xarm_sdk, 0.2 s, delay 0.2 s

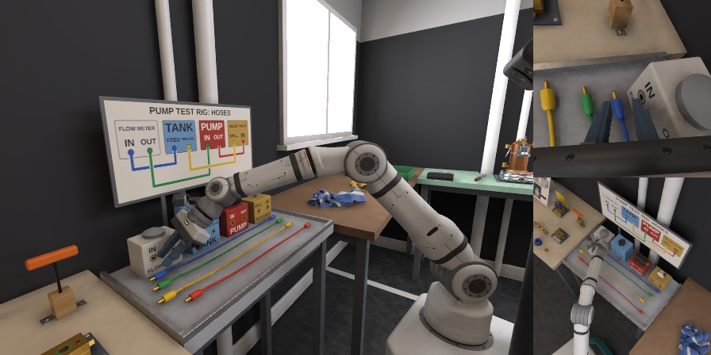R 588 571 57, 26 66 -71, 95 -4 31, 26. Camera -46 781 391, 73 -66 -20, -67 -74 -2
arm.set_servo_cartesian([588.1, 570.8, 56.8, 156.2, -39.6, 103.4])
arm.set_gripper_position(201)

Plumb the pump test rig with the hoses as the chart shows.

arm.set_servo_cartesian([588.9, 574.5, 22.5, 159.2, -40.4, 100.6])
